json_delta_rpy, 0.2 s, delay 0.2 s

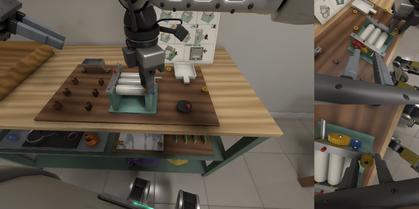R 369 112 932, 0 0 -100, -75 -66 0, 31. L 358 329 1040, 44 -63 -64, -82 -57 0, 26. Base. Head 14 50. Camera 115 19 1166, 62 16 -77, 24 -97 0

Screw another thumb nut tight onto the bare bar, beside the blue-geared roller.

{"right": {"position": {"x": -1.7, "y": -1.7, "z": 19.5}}}
